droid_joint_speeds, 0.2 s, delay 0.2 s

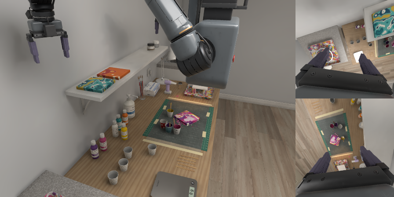R joints 1 140 28 123 -73 54 -125, 341 -313 687, 0 0 -100, 100 -1 0, 94. L joints 147 -1 131 79 68 59 -3, 516 436 698, 5 -2 -100, -42 -91 0, 94. Torso joints 681. Base. Camera -75 938 888, 35 -82 -46, -92 -39 0

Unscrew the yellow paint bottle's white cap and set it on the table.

[-0.01, 0.00, 0.01, -0.01, 0.01, 0.00, 0.01, 0.00, 0.00, 0.02, 0.01, -0.03, 0.00, 0.01, 0.01, 0.00, 0.000, -0.164, -0.079, -0.22]
